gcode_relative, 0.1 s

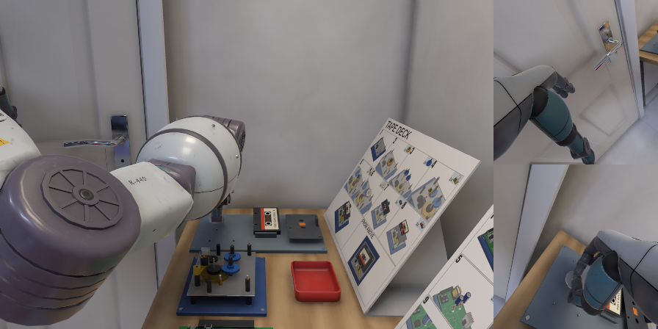R 613 -502 847, 4 2 -100, 96 29 5, 0, tips 24 41 133, 28 69 136, 9 55 82. L 412 -63 1054, 0 0 -100, -100 0 0, 119, tips 21 13 152, 30 -130 154, 6 -130 154. Camera -200 -844 1215, 92 30 -26, 31 -95 -1

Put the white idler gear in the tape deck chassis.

T1 G91 G1 X-16.6 Y-7.7 Z10.1 A0.0 B0.0 C0.0 S0.0
T1 M100 (middle) 0.0 0.1 1.2
